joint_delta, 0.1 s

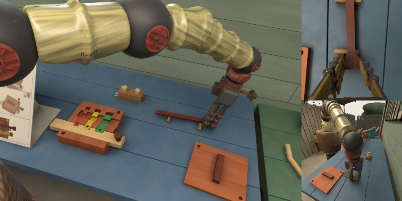R joints 18 75 9 35 7 67 -139, 798 -207 827, -8 15 -99, 88 47 0, 35. Torso joints 310. Camera 160 -389 1450, 61 44 -66, 63 -77 7

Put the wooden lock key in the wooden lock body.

R500491503506503499501488
